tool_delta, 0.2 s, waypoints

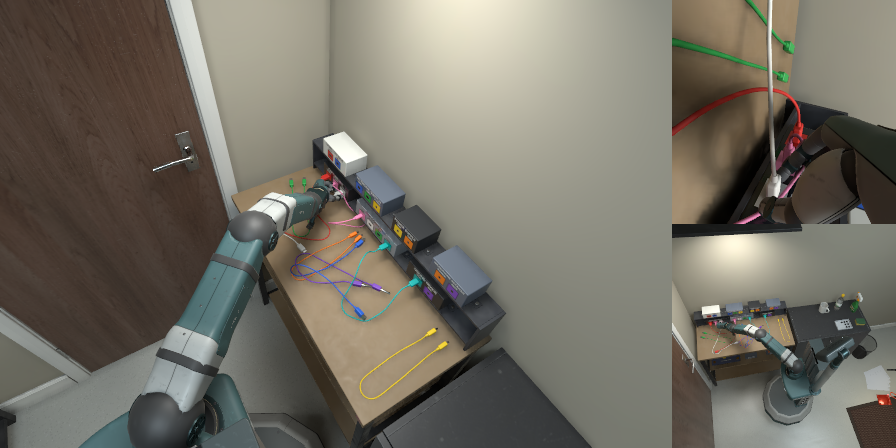R 32 914 918, 72 57 40, -48 0 88, 10, tips 16 30 124, 16 66 125, 7 44 71. Base. Camera 977, 2 76 65, 100 -3 0

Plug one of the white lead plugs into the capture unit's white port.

R506498490499500499509t499494500i498504500m499500502 B500500500
